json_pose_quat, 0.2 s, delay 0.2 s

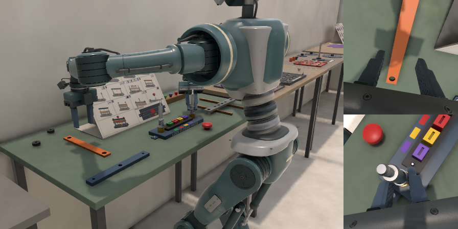R 323 -107 65, -41 41 -82, 70 71 0, 23. L 467 370 98, -1 0 -100, 0 -100 0, 50. Base. Camera -470 994 502, 60 -73 -33, -77 -64 0
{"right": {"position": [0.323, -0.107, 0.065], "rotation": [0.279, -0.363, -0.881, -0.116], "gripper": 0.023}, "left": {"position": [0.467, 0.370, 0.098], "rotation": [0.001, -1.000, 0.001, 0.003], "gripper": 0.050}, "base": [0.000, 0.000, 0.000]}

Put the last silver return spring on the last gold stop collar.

{"right": {"position": [0.322, -0.107, 0.065], "gripper": 0.038}}
